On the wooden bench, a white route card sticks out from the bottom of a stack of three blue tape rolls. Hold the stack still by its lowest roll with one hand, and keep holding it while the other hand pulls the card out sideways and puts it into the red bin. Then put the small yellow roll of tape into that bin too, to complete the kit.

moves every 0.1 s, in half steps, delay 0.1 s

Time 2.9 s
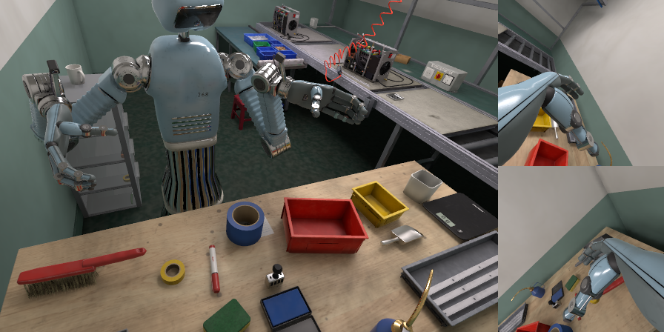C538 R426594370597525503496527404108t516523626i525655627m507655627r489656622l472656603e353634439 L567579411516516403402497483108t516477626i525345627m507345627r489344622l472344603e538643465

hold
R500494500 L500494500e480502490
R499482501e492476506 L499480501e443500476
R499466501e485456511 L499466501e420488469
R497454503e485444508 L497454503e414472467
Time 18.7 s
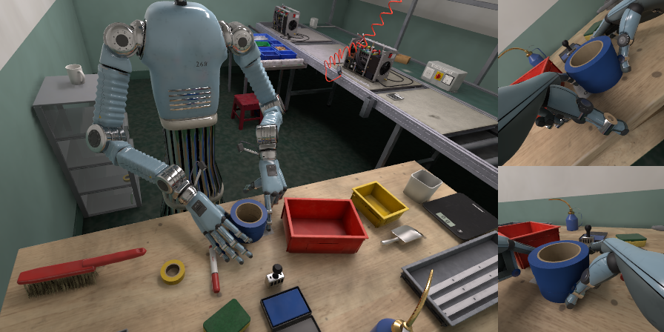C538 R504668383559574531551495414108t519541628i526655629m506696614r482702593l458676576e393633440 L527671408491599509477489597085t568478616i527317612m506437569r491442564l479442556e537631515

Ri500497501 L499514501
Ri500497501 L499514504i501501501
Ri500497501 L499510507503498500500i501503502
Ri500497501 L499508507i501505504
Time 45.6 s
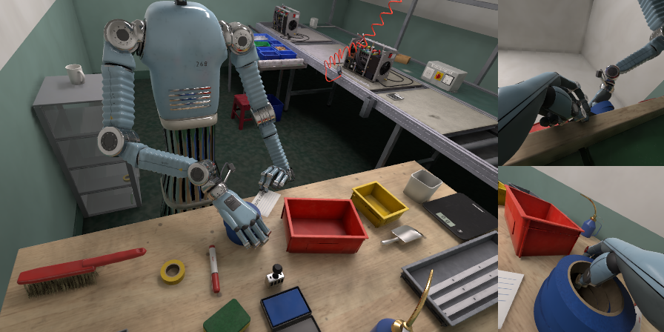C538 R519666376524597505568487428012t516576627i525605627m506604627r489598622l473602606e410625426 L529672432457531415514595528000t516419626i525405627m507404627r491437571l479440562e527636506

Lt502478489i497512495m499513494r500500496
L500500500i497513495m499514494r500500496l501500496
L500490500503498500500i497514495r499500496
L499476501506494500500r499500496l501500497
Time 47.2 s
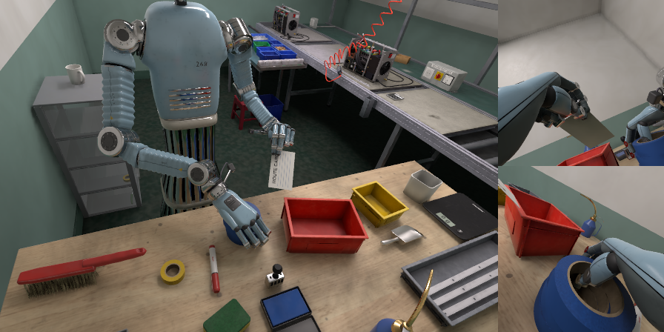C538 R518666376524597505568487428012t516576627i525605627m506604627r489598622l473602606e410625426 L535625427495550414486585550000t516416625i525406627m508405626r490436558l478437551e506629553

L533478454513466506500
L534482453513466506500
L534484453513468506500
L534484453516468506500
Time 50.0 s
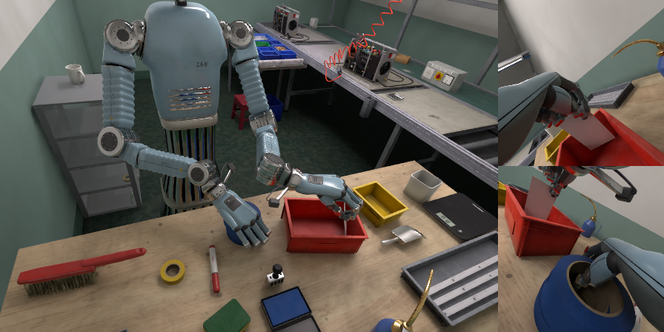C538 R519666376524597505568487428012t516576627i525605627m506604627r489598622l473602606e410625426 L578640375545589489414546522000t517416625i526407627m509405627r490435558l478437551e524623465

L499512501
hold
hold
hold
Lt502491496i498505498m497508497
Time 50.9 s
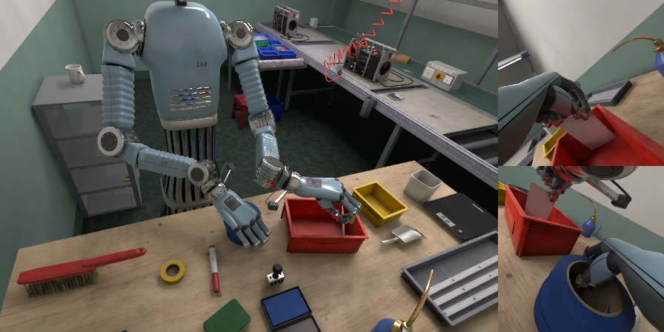C538 R519666376524597505568487428012t516576627i525605627m506604627r489598622l473602606e410625426 L578642375544589489414546522000t517418625i526404627m510403627r490435558l478437552e524624466

Lt500518502i500483499m499483499r500500505l502502506
Lt500510501i499487500m498487500r500501505l501501504
Li499494500m497495501r500501508l502503505
Lt500502500m498500501r500500505l501501504
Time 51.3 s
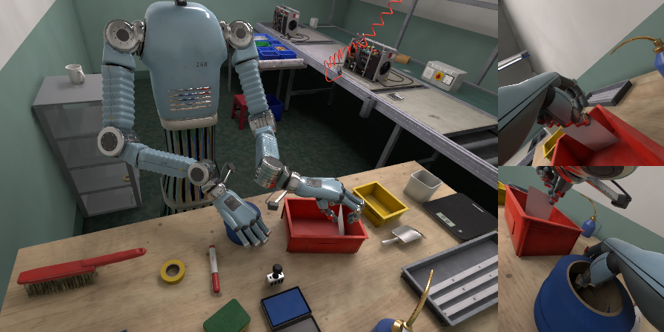C538 R519666376524597505568487428012t516576627i525605627m506604627r489598622l473602606e410625426 L578642375544589489414546522028t517432627i526388627m508387627r490436563l479439556e524624466

Lt499505501r500499504l501500505
Lt500500498m500501500r500500503l501500502
Lt500498498l501499502
Lr500500502
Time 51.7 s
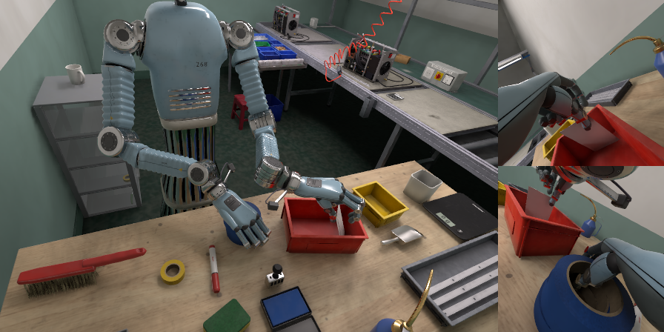C538 R519666376524597505568487428012t516576627i525605627m506604627r489598622l473602606e410625426 L578642375544589489414546522031t516435627i526388627m507388627r490436569l479440562e524624466

Lr500500502
Ll501500500
Lr500501501
L500498500
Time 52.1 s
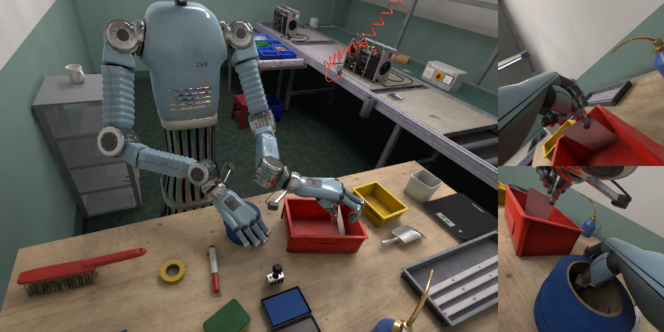C538 R519666376524597505568487428012t516576627i525605627m506604627r489598622l473602606e410625426 L578642375544589489414546522030t516434627i526388627m507388627r491436571l479439563e524624466

L494488500
L489478503
L482466505
L481460507500502503500
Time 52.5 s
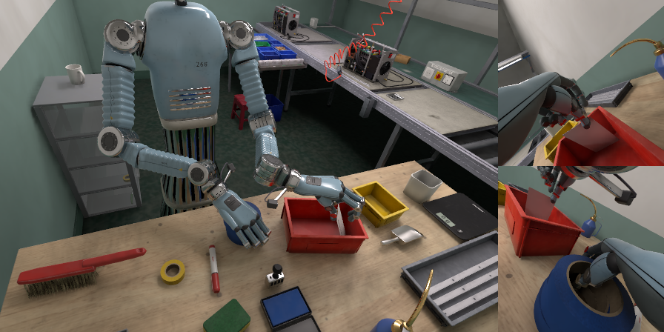C538 R519666376524597505568487428012t516576627i525605627m506604627r489598622l473602606e410625426 L576638376544589489414546522030t516434627i526388627m507388627r491437571l479439563e523624466

L482460505498510506500
L486466506496518507500
L491470508494522510500
L493476507494526513500
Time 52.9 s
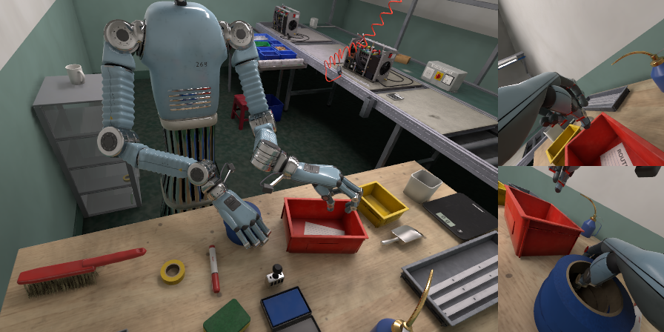C538 R518666376524597505568487428012t516576627i525605627m506604627r489598622l473602606e410625426 L572630377539591483414542529030t516434627i526388627m507388627r491437571l479439563e526626471

L495476506494530513500e531508541
L495474506491530513500e534504541
L495476506491528513500
L495478506494526513500
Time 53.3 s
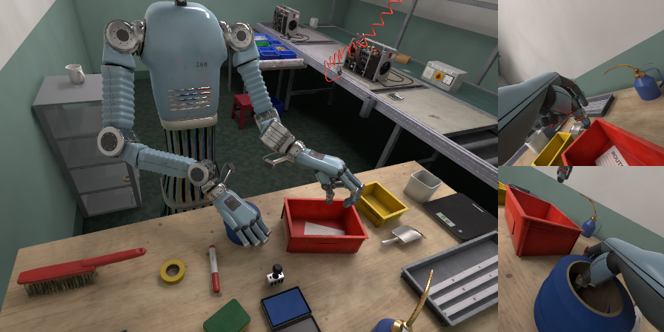C538 R519666376524597505568487428012t516576627i525605627m506604627r489598622l473602606e410625426 L570625377524593470418536546030t516434627i526388627m507388627r491437571l479439563e532627479

L495482503495522512500
L495484503495518509500
L497488503496514507500
L499490501498510506500
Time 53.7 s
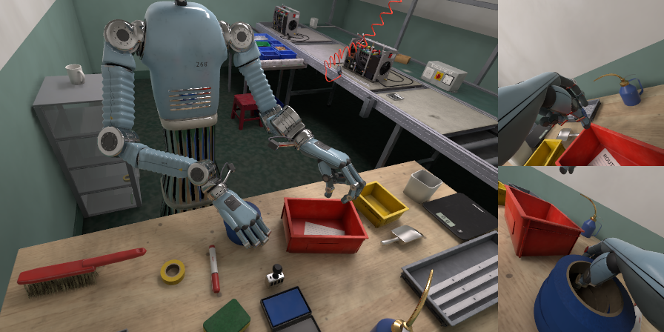C538 R519666376524597505568487428012t516576627i525605627m506604627r489598622l473602606e410625426 L568621378511593464424531557030t516434627i526388627m507388627r491437571l479439563e536627484

L499496501499506501500
hold
hold
hold
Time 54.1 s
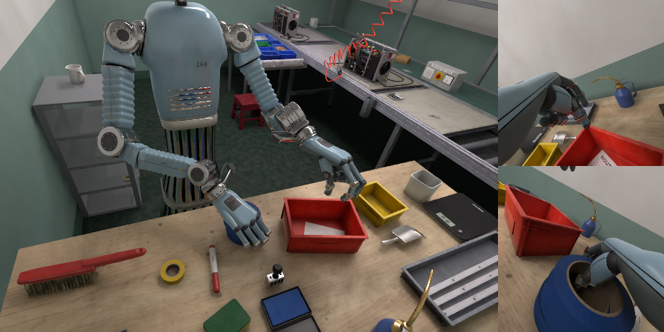C538 R519666376524597505568487428012t516576627i525605627m506604627r489598622l473602606e410625426 L568620378509592463426531560030t516434627i526388627m507388627r491437571l479439563e537626485

R500500500499500499500t500502500i500498500m500499500
Rt500499500i500499500m500499500r500499500
Rt500498500i500502500m500502500r500502500l500502500
Rt500494500i500504500m500505500r500505500l500505500
Rt500493502i500511500m500511500r500515500l500513500
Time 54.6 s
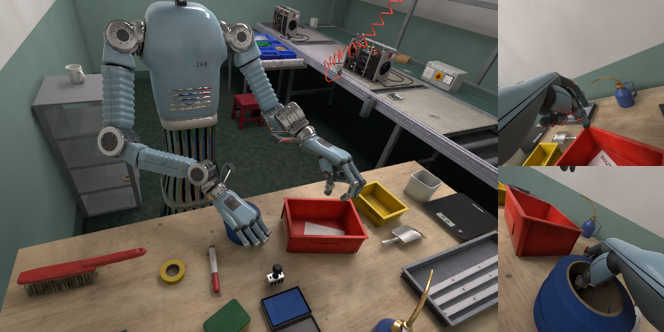C538 R519666376525597505568486428015t516574627i525606628m506605627r489599622l473603606e410626426 L568620378509592463426531560030t516434627i526388627m507388627r491437571l479439563e537626485

Rt500482500i500518500m500517500r500520501l500518500
Rt500485500i500513500l501514499
Rr500511499l500511499
Rt499492500l500507500
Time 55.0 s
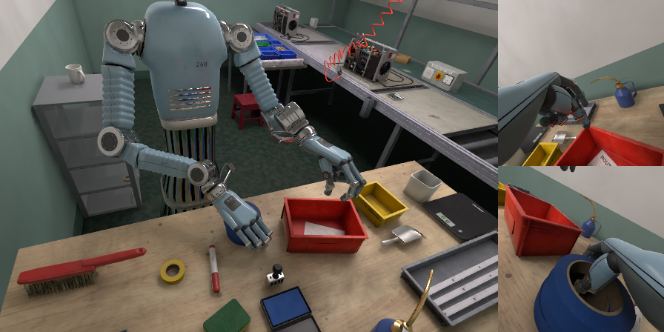C538 R519666376525597504568486428049t516557628i525623628m507622627r488620623l473621606e410626426 L568620378509592463426531560030t516434627i526388627m507388627r491437571l479439563e537626485

Rt500499499
Rr500501500
Rt500503499
hold
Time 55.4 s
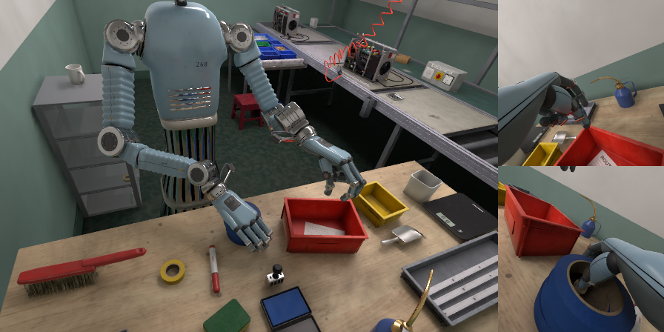C538 R519666376525597504568486428053t516553628i525623628m507623627r488624622l473627606e410626426 L568620378509592463426531560030t516434627i526388627m507388627r491437571l479439563e537626485

hold
hold
hold
R500492506 Lt500511501i500489500m500489500
R502482513501500501500 L500498500t500523501i500477500m500477500
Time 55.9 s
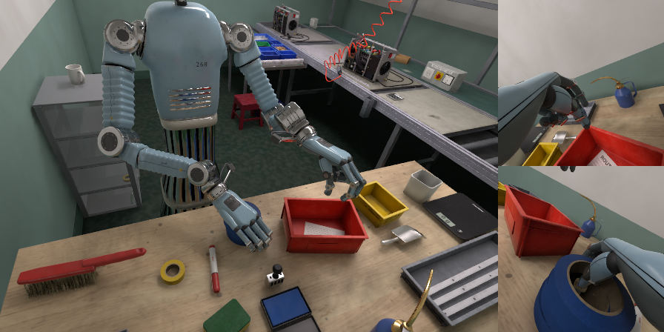C538 R519666376525597504568486428051t516555628i525623628m507623627r488624622l473627606e410626426 L568620378509592463426531560031t516434627i526387627m507387627r491437571l479439563e537626485

R502474513e497494492 Lt500525500i500476500m500476500
R501468508e497492489
R500472503e499492492
R504476498e504492493
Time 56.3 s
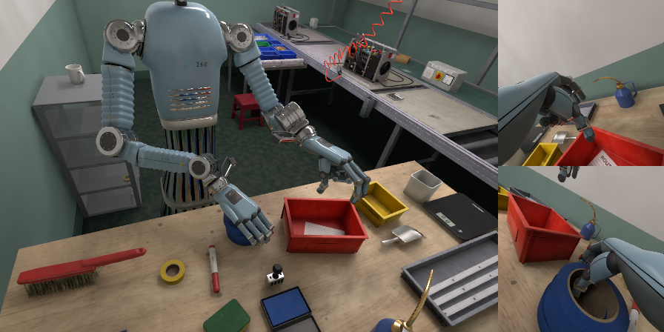C538 R519660378524597505568487428051t516555628i525623628m507623627r488624622l473627606e409624425 L568620378509592463426531560081t516459627i526362628m507362628r491437571l479439563e537626485

R511486497e509494492 L499500501
R514496496e514496494
R512500495e514496496
R511498497e513496498
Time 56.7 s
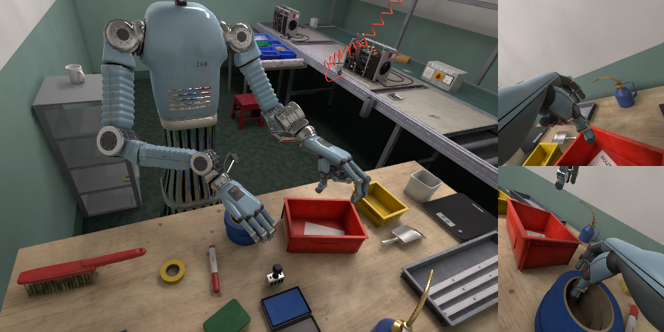C538 R521658377524597505568487428051t516555628i525623628m507623627r488624622l473627606e412623423 L568620378509592463426531560083t516460627i526361628m507361627r491437571l479439563e537626485

R507498498e507498498
R501494501
R496480502
R493464502 L496498499499502501500
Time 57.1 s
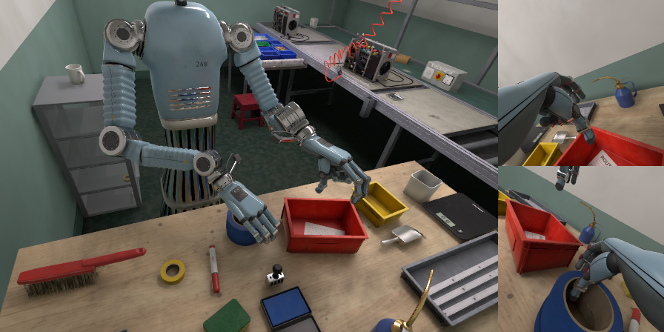C538 R522657377524597505568487428051t516555628i525623628m507623627r488624622l473627606e412623423 L568620378509592463426531560083t516460627i526361628m507361627r491437571l479439563e537626485

R490446502 L480502496500506503500
R482434502500502500500 L461506490503508503500
R453438499501502499500 L441508482504512504500
R425450495501502499500 L425508476503516505500
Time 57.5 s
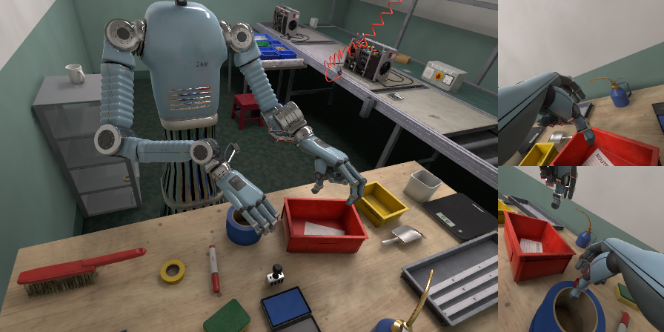C538 R519645377524597505567487427051t516555628i525623628m507623627r488624622l473627606e407620420 L562621376505593464428529563083t516460627i526361628m507361627r491437571l479439563e535627483

R404470490501504499500e412488497 L412510473503518505500e483502483
R397484489503504497500 L405512472505520507500
R395490489503504497500 L403512470505522510500
R392490489503504497500 L403512470503522508500
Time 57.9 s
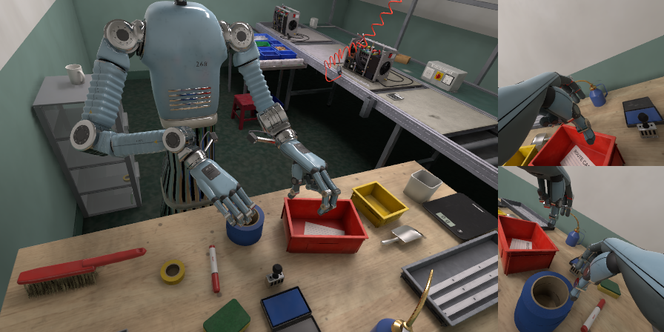C538 R498638375527596505565486425051t516555628i525623628m507623627r488624622l473627606e387618421 L542624370495594467437523574083t516460627i526361628m507361627r491437571l479439563e530628479

R392490489503504497500 L402514472505520507500
R393490488503504497500 L401514470505520507500
R393490488500506497500 L403516470505522510500e477496472
R393490488501506499500 L405516469505522510500e483492471
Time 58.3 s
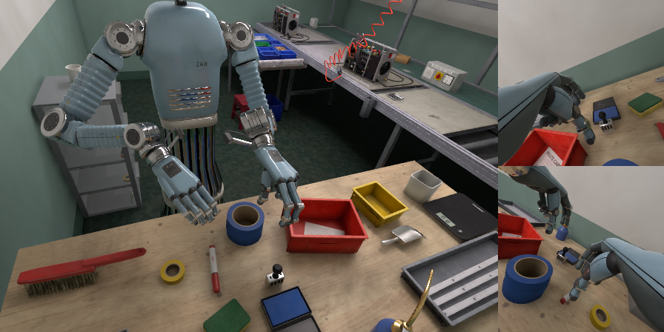C538 R475636373529595505562485423051t516555628i525623628m507623627r488624622l473627606e366612428 L520627364485595471448517584083t516460627i526361628m507361627r491437571l479439563e524628472

R395490489503504497500 L403518470505522507500e495484469
R393490488503504497500 L403518470505520507500e498482469
R393490488503504497500 L406520470503520508500e501478466
R395490489503504497500e429410538 L405520469503522508500e494476465
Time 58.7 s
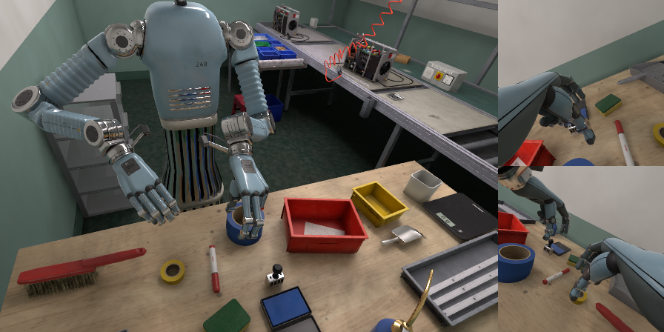C538 R452634370532595505559484421051t516555628i525623628m507623627r488624622l473627606e347597437 L498631357476595478461511592083t516460627i526361628m507361627r491437571l479439563e522624465

R396490488500506497500e437400538 L406522470503522508500e495472461
R395490489501506499500e448390531 L406522473503520508500e497466458
R396490491503504497500e463372521 L416524474505518507500e504460456
R400490489503504497500e486348501 L426526475505516507500e499464459
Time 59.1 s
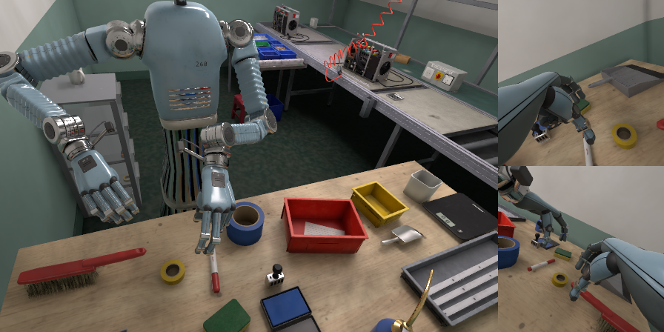C538 R428631368534594504556483419051t516555628i525623628m507623627r488624622l473627606e335572444 L476636351468594486476507597083t516460627i526361628m507361627r491437571l479439563e521616455

R404490487501506499500e509346484 L445534481503512505500e486482477
R408488486500506497500 L464540487500508506500e480500493
R416488492501504499500 L481540494
R430494497503502500500 L493536499500502500500
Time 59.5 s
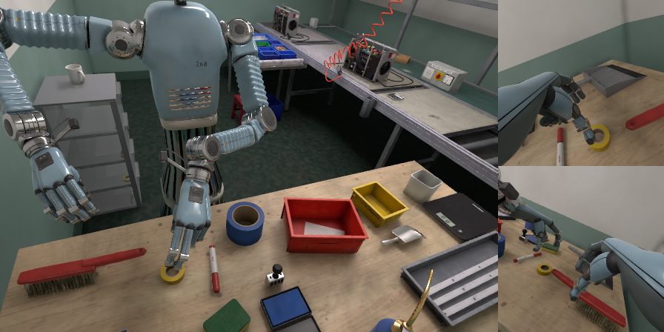C538 R407629365537593503552482416051t516555628i525623628m507623627r488624622l473627606e338547442 L465644347463593491484504599083t516460627i526361628m507361627r491437571l479439563e518615452

R445494496501502499500 L499520501
R459496495
R477498499
hold
